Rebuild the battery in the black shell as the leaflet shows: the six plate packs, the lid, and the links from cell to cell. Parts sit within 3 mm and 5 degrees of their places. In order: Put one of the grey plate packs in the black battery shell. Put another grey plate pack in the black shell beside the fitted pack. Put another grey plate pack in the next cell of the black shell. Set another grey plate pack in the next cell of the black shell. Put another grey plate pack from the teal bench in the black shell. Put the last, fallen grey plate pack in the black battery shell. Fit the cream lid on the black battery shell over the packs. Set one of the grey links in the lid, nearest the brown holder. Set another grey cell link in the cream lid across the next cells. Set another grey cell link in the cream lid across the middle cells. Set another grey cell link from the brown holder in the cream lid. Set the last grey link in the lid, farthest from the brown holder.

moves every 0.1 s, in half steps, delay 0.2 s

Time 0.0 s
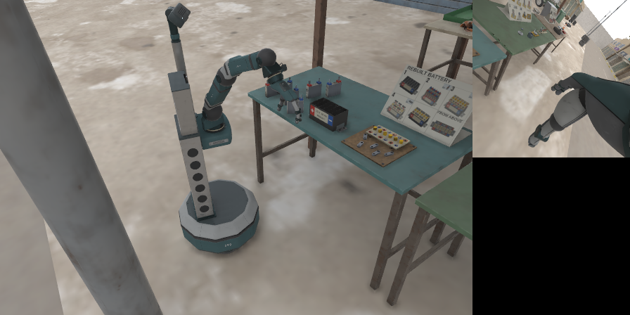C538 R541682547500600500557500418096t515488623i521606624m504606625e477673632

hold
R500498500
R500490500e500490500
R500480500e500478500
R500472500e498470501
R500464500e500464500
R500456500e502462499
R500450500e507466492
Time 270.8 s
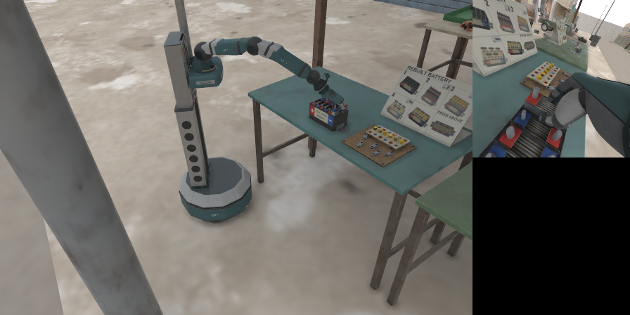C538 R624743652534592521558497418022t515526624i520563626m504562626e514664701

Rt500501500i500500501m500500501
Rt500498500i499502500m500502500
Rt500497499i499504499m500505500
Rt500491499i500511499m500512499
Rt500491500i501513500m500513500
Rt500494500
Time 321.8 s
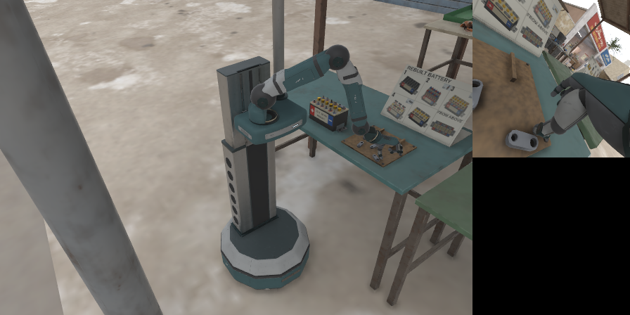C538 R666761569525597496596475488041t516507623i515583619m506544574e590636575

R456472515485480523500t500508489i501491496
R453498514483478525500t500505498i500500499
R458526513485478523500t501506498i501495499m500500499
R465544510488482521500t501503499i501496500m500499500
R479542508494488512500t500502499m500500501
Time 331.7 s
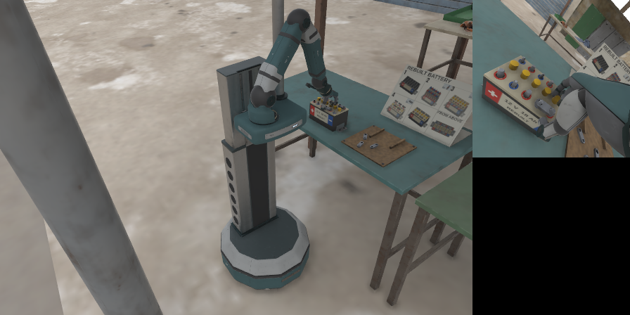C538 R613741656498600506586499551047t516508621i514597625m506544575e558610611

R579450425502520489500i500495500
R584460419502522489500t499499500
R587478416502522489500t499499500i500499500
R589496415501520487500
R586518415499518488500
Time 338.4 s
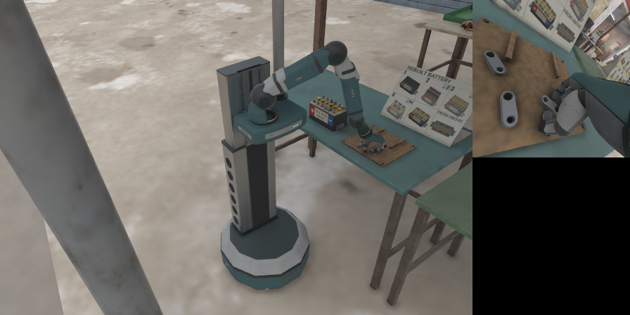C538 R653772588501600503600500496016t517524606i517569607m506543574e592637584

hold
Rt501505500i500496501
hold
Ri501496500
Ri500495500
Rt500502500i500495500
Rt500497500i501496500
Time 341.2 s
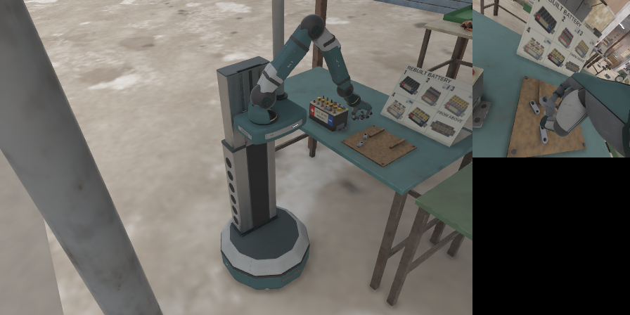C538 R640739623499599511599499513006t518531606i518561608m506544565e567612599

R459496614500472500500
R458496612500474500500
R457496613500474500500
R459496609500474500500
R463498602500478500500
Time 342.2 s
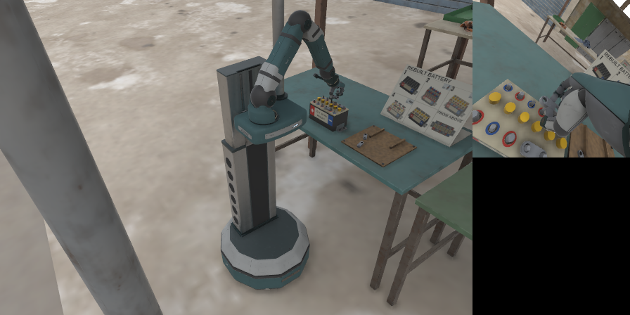C538 R621738673495600508585500552006t518531606i518561608m506544565e561615619

R498508501500500500500
R498506501
hold
hold
hold
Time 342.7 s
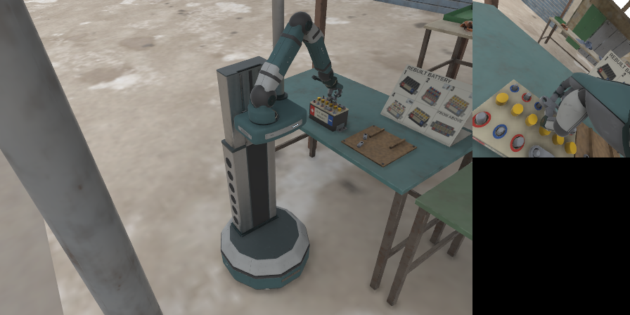C538 R621741674495600508585500553006t518531606i518561608m506544565e562616620

R500502497
R502506496498500501500
R502510499
R500512500
R500512500
R499512498
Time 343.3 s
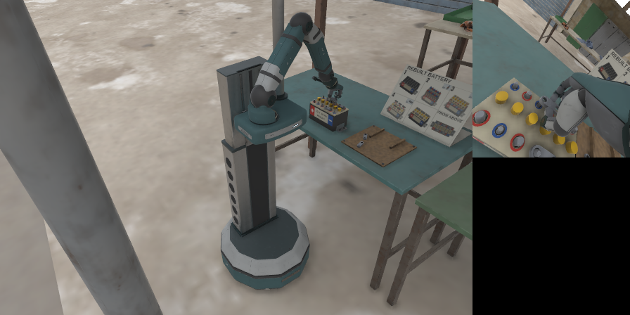C538 R621743674495600507585501553006t518531606i518561608m506544565e563618621

R499508498
R499506498
hold
hold
hold
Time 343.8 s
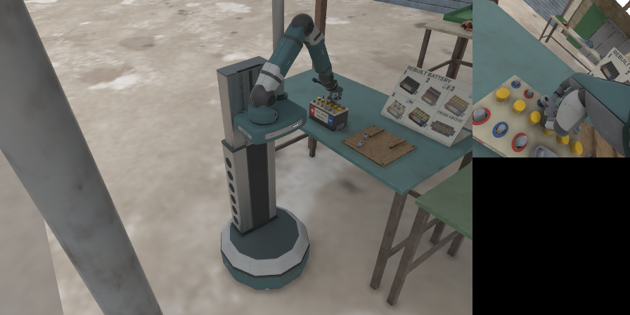C538 R621745674495600507585501553006t518532606i518561607m506544565e564619622

R500502500t500501500i500498499
Rt499500500i500499500
R500500500t500498500i500502500
Rt499495500i500504500
Rt499493501i499507499m500500502
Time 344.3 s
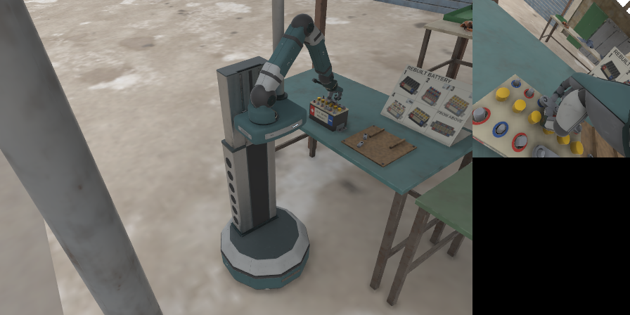C538 R621745674494600507585501553007t518531606i518562608m506544565e564619622

Rt499492502i499506500m500499505
Rt498494501m500500506
Rt498496500m500500506
Rm500500505
Rt497498500
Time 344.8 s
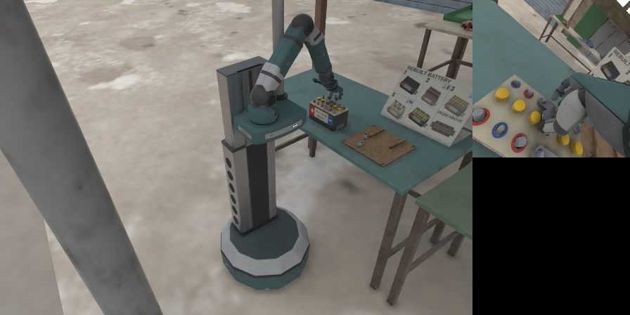C538 R621745674494600507585501552017t518524607i517569608m506544569e564619622

hold
Rt497499500
hold
R497492500t495487505i498513506
R498478497t494477515i498520517
R504468482500502497500t491473516i499514515
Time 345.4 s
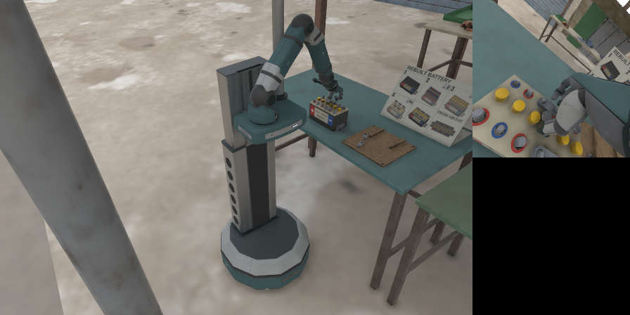C538 R621745674494600507585501552019t518522606i517570608m506544574e564619622

R515470457501506494500t492481510
R531470430503512490500t494492502i500502502
R540472409503516488500t503504501
R545478395502518486500t505508501
R550486389502520486500t504507500
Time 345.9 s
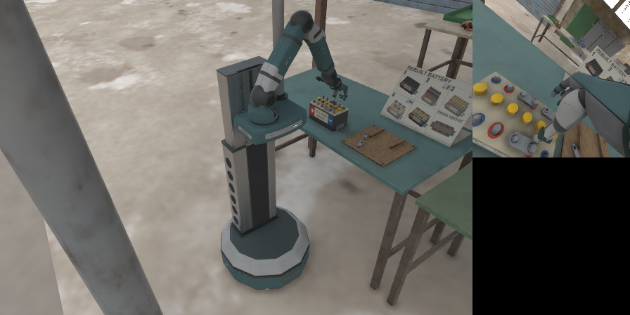C538 R628736660502600510589494545056t511496624i515590625m506544574e562612612

R552500388499520486500t502504500
R550518389499520486500t501502500
R548538393499520486500
R546556397498518487500
R540566406496516488500
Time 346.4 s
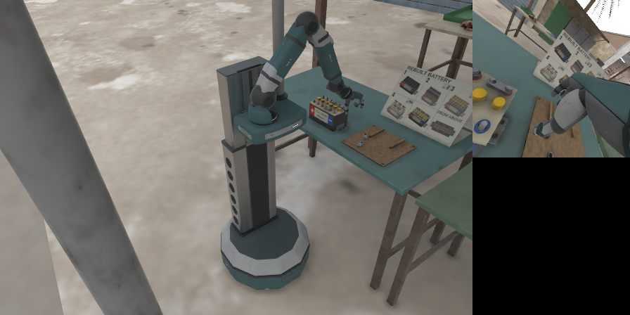C538 R640737634515598509594483529049t515503624i515590625m506544574e566612603

R536568417497514490500
R526562437499512491500
R516548464
R507532482
R502518493499500498500
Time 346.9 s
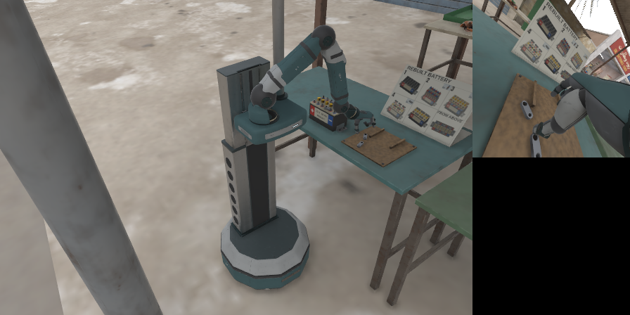C538 R649754613525597505595475517048t515503624i515590625m506544574e582625597

hold
R499502498
hold
hold
hold
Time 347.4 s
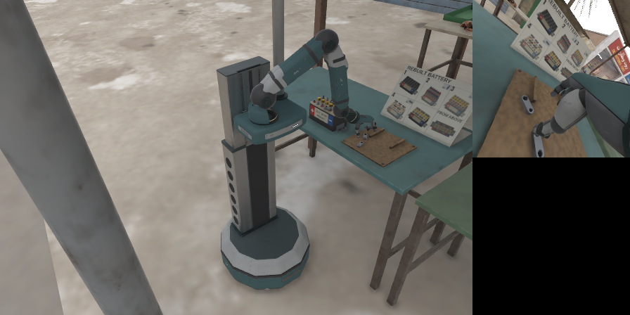C538 R650757612526597505595474517048t515503624i515590625m506544574e585629597

R502510499
R502520499
R502528499
R503528498
R507520492500502500500
R515510489500504500500
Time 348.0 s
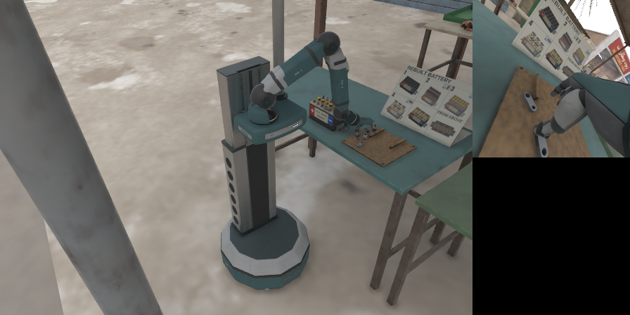C538 R650761612526597504595474517048t515503624i515590625m506544574e587633597

R521504485500504500500
R523500481500504500500
R523498478500506500500
R520500476500506500500
R516500471500506500500
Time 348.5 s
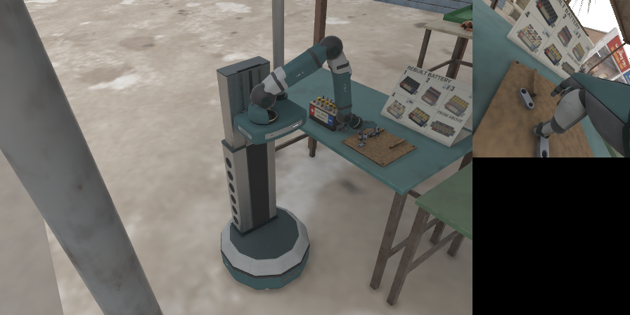C538 R654764609526597504596474514048t515503624i515590625m506544574e590636595

R512500469500506500500
R506500468500506500500
R502500466499506498500
R498500467499506498500
R494500468500506500500
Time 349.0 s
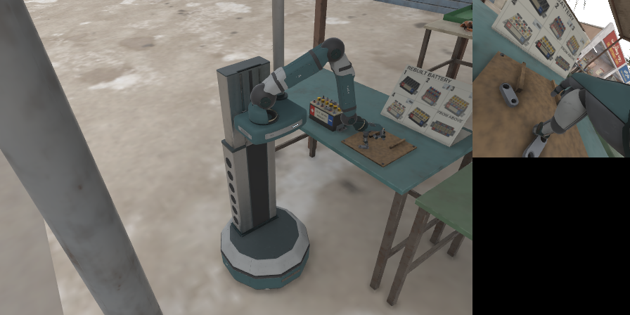C538 R659764600526597502596474508048t515503624i515590625m506544574e591637590

R488500469500506500500
R483500470500506500500
R484498475500506500500
R485500483
R491500491
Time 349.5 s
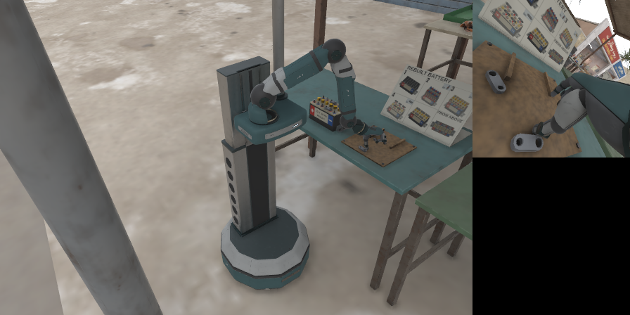C538 R656764592526597501597474502048t515504624i515590625m506544574e591636586

hold
hold
hold
R499486498t500504496i500492490
R494472499500500503500t501510488i501488482
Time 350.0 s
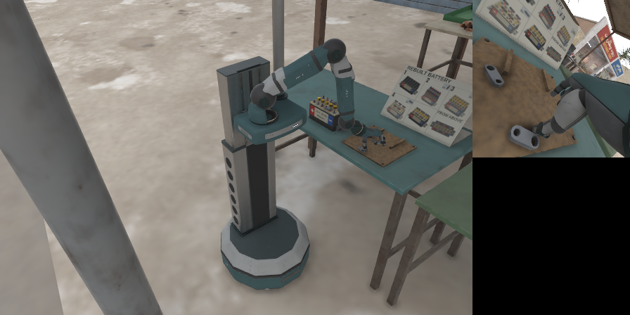C538 R654764590526597500597474501048t515504624i515590625m506544574e591635586

R481460504497496510500t500511483i501490484
R466456508493492518500t500509486i501492492
R457474509492490523500t500510493i501492499
R454498509490490524500t501509498i501495500
R460526509492490523500t501504499i501496500
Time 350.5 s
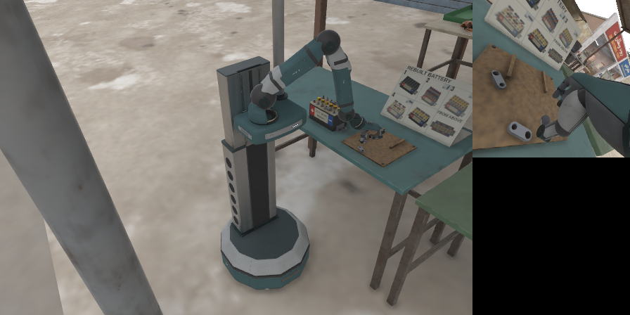C538 R649756591517598498598483506026t516517607i516574608m506544574e584626586

R464546509494490519500i500498500
R479544505497494512500i500499500
R492528503t500499500
R498516501t500501500i501497499m500500499
R500508500t500502500i500500499m500500501
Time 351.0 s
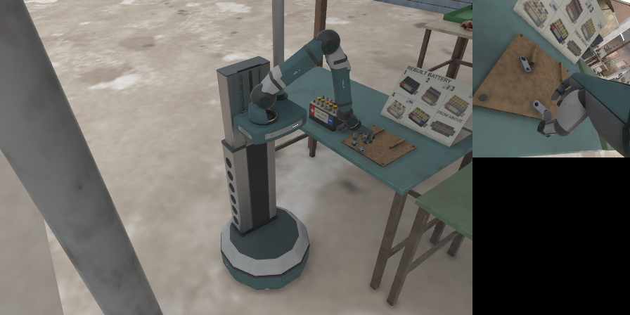C538 R639764593501600493599500514018t517523606i517569608m506544574e585627588

Ri500501500
hold
hold
R500508500m500500499
R502516499
R502520499
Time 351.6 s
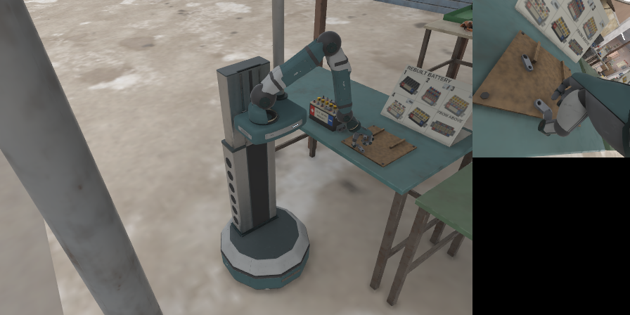C538 R639766593501600493599500514016t517525606i517569607m506544575e586628588

R500522497498498501500
R499520498
R500516500
R500510500
hold
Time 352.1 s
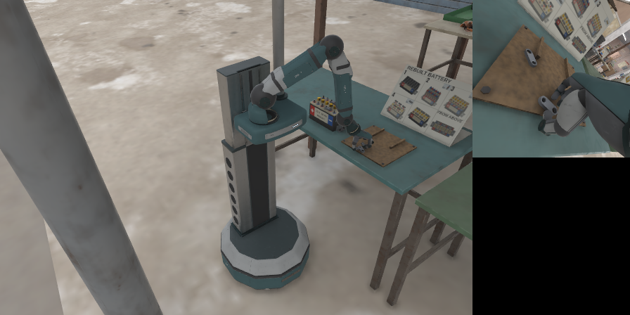C538 R639771593501600492599500515016t517525606i517569608m506544574e589633588

hold
Rt500505500i500496500
hold
Ri500496500
Ri500496501
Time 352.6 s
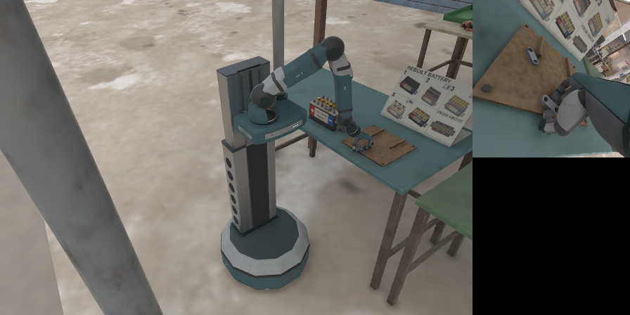C538 R639772593501600492599500515013t517527606i517567607m506544574e589634588

Ri500496501
Rt501502500i501496500
Rt501503500i501495500
Rt501500500i500499500
Rt500501499i500498499m500500499
Rt500502498m500500497
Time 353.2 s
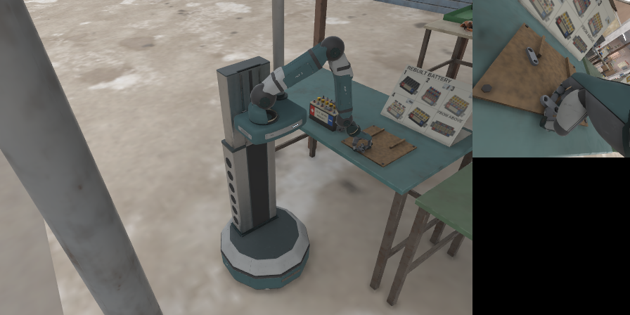C538 R640772593501600492599500515006t518531607i518561608m506543574e589634588

R500502500503504500500
R500500500507512500500t500503499i501496499m500500497
R499500498514520499500m500500497
R499502498520528500500m500500497
R499502498524534500500m500500497
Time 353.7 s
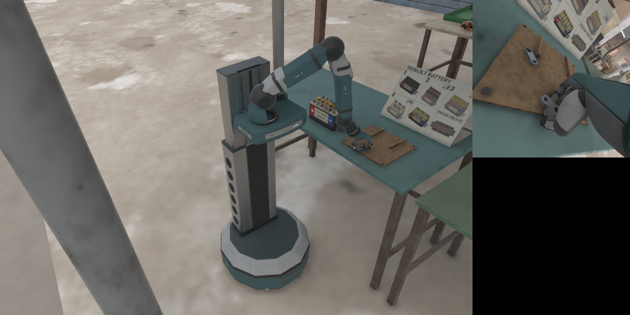C538 R639772593501600497600500509006t518532606i518561608m506544570e589634587

R499500498526536498500
R499500498525534497500m500500497
R499502498522530496500
R500494500516522495500
R500480500509512499500
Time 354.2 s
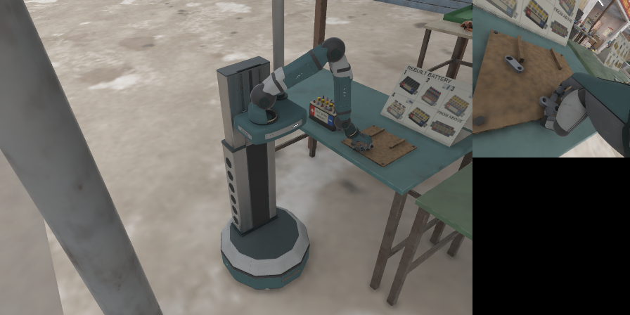C538 R639772593504599517598500480005t518532606i518562608m506544566e590635586

R495462511502500499500
R486442528500492500500
R477428547498486501500
R472422563497482500500
R465422575497478500500
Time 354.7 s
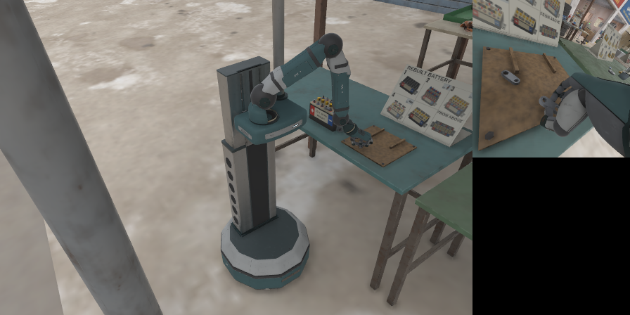C538 R638764596507597524596500472005t518532606i518561608m506544565e586628588

R463426582498476501500
R459436587497474502500
R457446593497472502500
R454460600497470500500
R451476605497466500500
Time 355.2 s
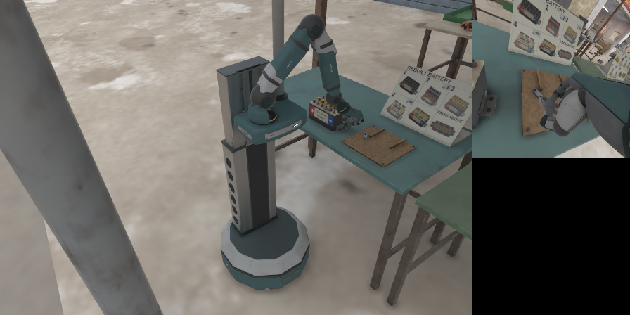C538 R628744615502597522600500493005t518532606i518561608m506544565e568612596

R451488610497466500500
R450494611497466500500
R448496612497466500500
R447496611497466500500
R449496607497468500500
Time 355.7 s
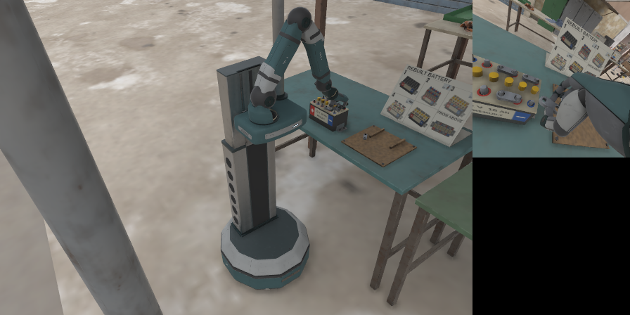C538 R615738645496598518596499526005t518532606i518561608m507544565e556607607

R452496600497470500500
R459502582498476501500
R470508557500484500500
R483512535
R492516516500496500500
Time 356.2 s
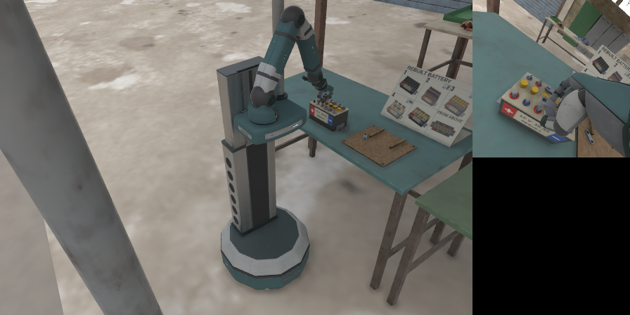C538 R604737667492599513587500549005t518532606i518561608m506544565e553608615

R495514506500498500500
R497508502
R498506501
hold
hold
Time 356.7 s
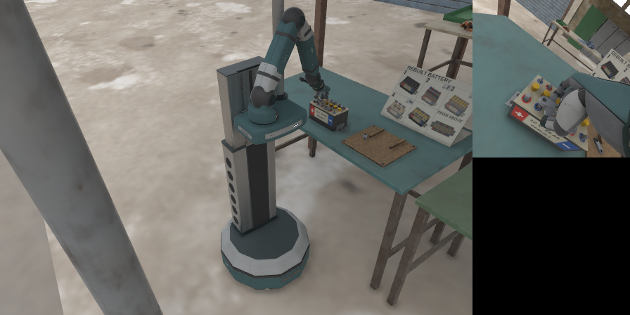C538 R602741672492599513585500553005t518532606i518561608m507544565e554611619

hold
R499502498
R500508497500502500500
R500512497
R500512500
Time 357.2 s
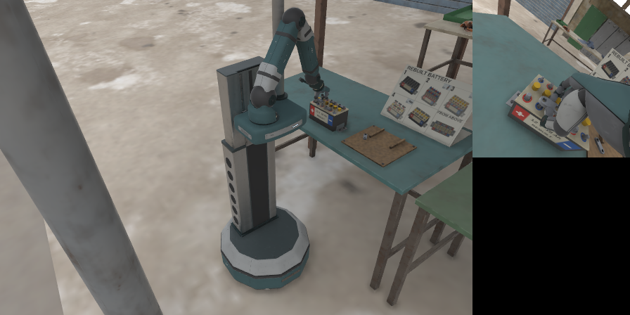C538 R601742672492599513585500553005t518532606i518561608m507544565e554611619

R500512500500500500500
R500512500
R500510500
R500510500
R499508498
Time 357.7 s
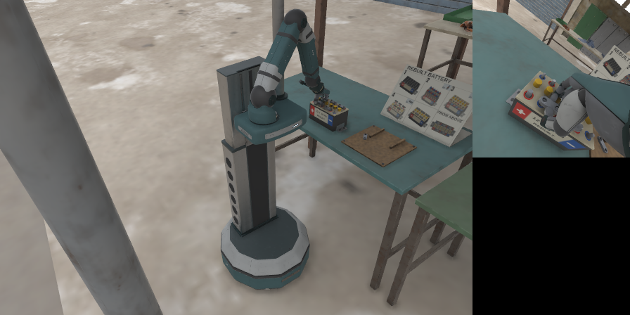C538 R602745672492599513585500552005t518532606i518562608m507544565e557613621

R499508498
hold
hold
hold
Rt500501500i500498499
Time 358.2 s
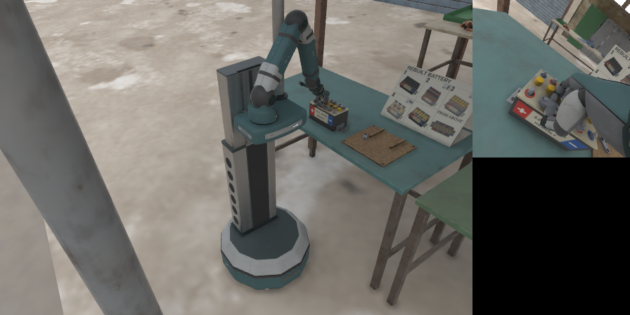C538 R602747672492599513585500552005t518532606i519562608m506544565e558615622

Rt499500500i500499500
Rt500498500i500502500
Rt500495501i500504500
Rt500493501i499508500m500500502
Ri498508500m500498504
Rt500498499i498507499m500500508
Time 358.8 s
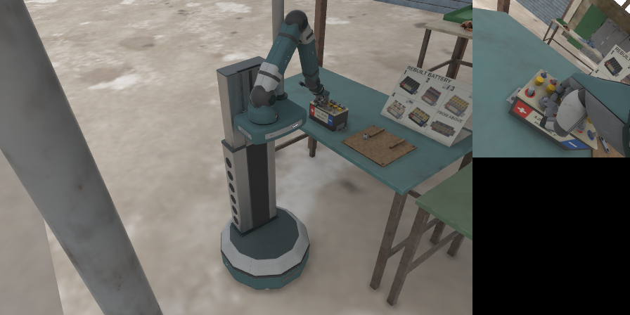C538 R601747672492599513585500552009t517530606i519563608m506544565e558615622

Ri498504499m500501508
Rm500502507
Rm499502506
Ri499501500m499503506
hold
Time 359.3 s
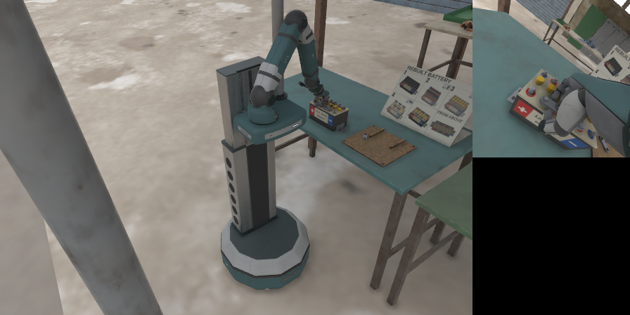C538 R601747671492599513585500553016t517525606i517571607m507542573e558615622

Ri499500500
R503494500t498489504i496514505m500501502
R504480499t498485513i494527517
R515466489502504499500t499482517i496526516m500500499
R529456472500508497500t501488512i499513509m500499497
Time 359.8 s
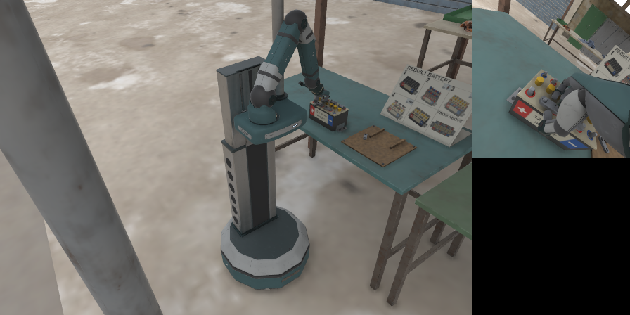C538 R602746672492599513585500553027t516519609i515579612m506545578e556613621

R550452456501512494500t500495505i502497502m500499497
R568448440501516492500t501499501i503492501
R578452431500516490500t501498501i502494500
R583460427499516488500t499498500
R586468425499516488500m500500499
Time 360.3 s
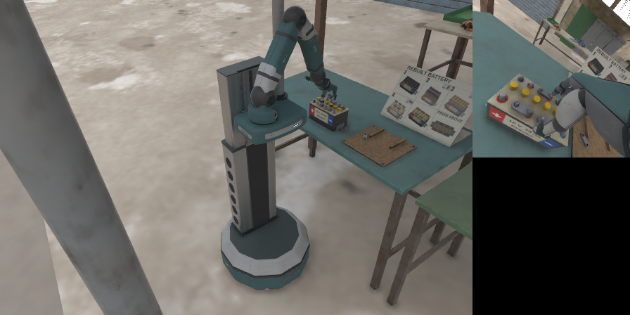C538 R614733661498599515590495544048t517505624i515592626m506544575e554607610

R588480423498516487500
R588496423498516487500
R587516422496514488500
R585534423496514488500
R581550428496512488500
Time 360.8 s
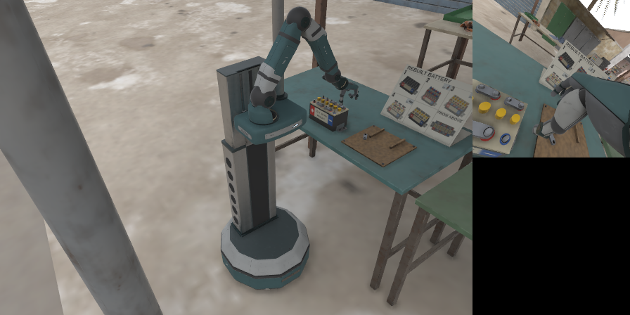C538 R635727644510599513594486531049t515503624i515590626m506544574e559607603

R575564433496510488500
R570574436496510488500
R564576441496508491500
R555572447497508492500
R539562462497506492500
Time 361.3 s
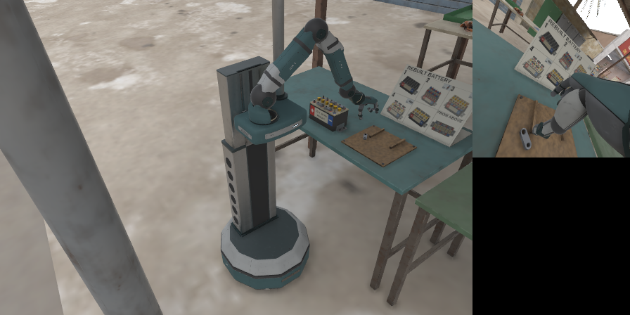C538 R657742626521597508595478522049t515503624i515590626m506544574e577620600

R520546480
R509530491
R502516496
R500506497
hold
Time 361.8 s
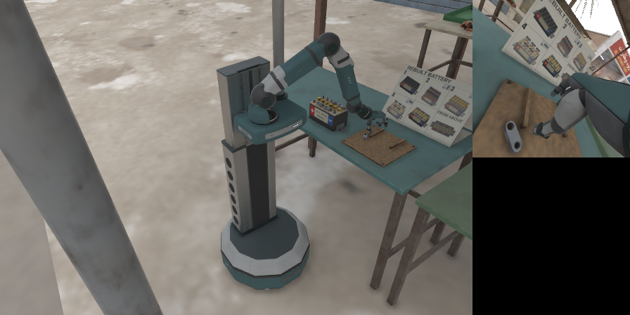C538 R666757617525597505595474518049t515503624i515590626m506544574e588634598

hold
R498500501
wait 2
R499510498
R500520497
R502526499
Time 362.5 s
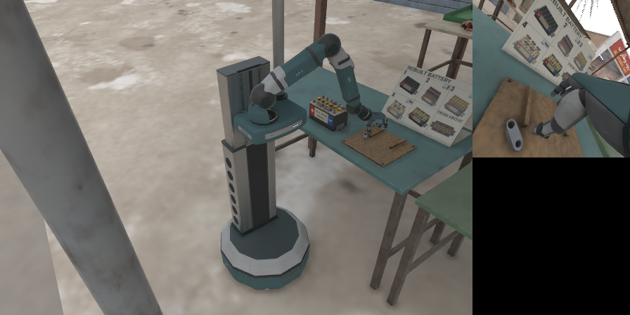C538 R666757617525597505595474518049t515503624i515590626m506544574e588634598

R499528498
R491522501
R485512503
R476506505500498500500
R472502506
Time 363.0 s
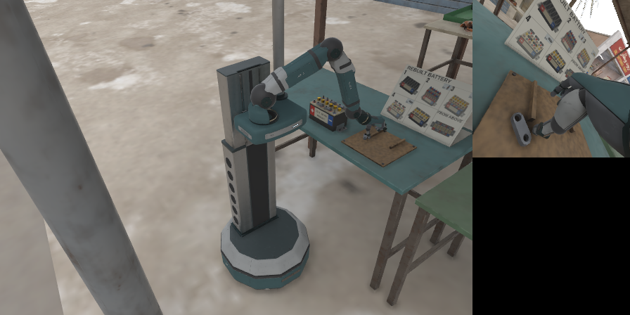C538 R665763617525597505595474518049t515503624i515590626m506544574e591639599

R471500508500498500500
R471500511500496500500
R473500517500496500500
R478500521500494500500
R483500520
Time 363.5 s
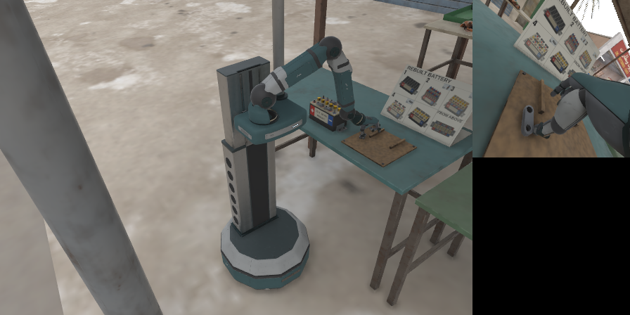C538 R658764619525597506594474520049t515503624i515590626m506544574e590638600

R487500517500496500500
R493498510
hold
hold
hold
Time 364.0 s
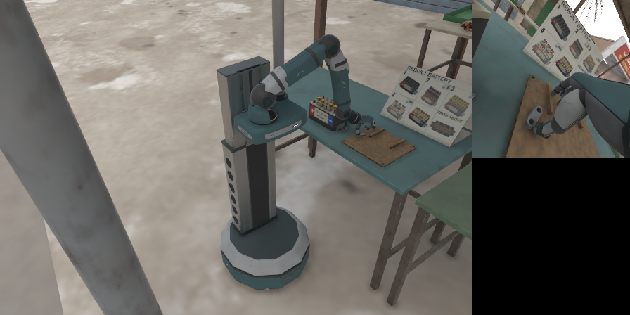C538 R654764623525597506593474524049t515503624i515590626m506544574e589637603

R501488502
R505476506
R517466523500496500500
R528462539500494500500
R531468542500494500500
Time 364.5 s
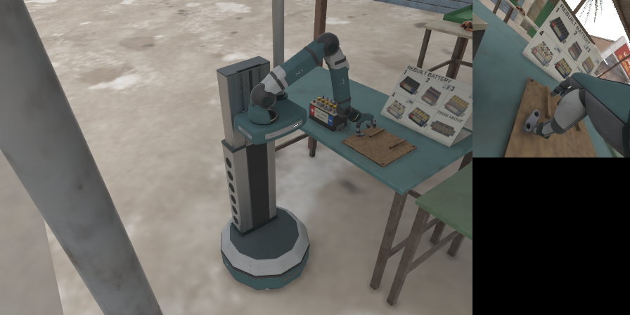C538 R656759626525596507593474525049t515503624i515590626m506544574e587634603

R527478537500494500500
R517496523
R504512509
R500512503
R501506502
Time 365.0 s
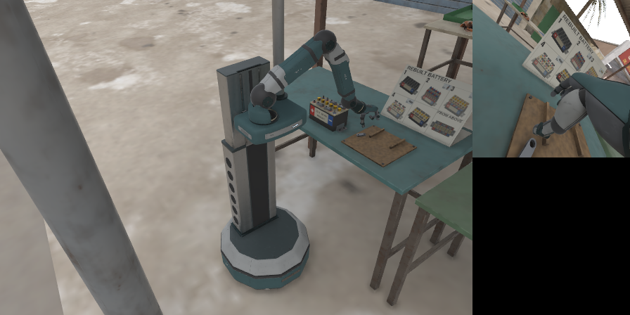C538 R661756633525597508592474529049t515503624i515590626m506544574e586633606

hold
hold
hold
R499510498
R499522498
R500530500
